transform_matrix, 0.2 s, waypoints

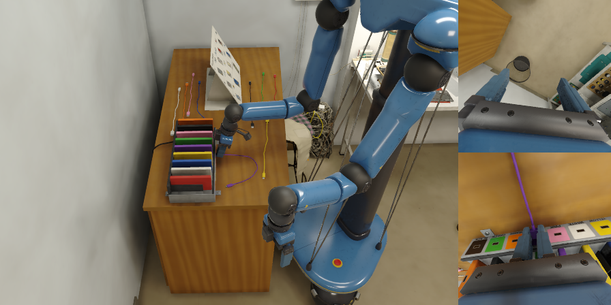R 487 -299 789, 24 -11 -96, 41 91 0, 15. L 563 298 929, 0 0 -100, 0 100 0, 94. Base. Camera 945 822 1915, -30 -67 -68, -91 42 -1
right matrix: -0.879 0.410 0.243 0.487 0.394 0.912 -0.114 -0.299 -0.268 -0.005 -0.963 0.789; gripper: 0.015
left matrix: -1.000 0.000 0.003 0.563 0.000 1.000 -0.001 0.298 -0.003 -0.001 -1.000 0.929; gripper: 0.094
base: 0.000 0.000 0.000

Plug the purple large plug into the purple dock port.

right matrix: -0.875 0.411 0.256 0.494 0.392 0.912 -0.121 -0.303 -0.283 -0.005 -0.959 0.790; gripper: 0.000
left matrix: -1.000 0.000 0.001 0.565 0.000 1.000 0.000 0.297 -0.001 0.000 -1.000 0.928
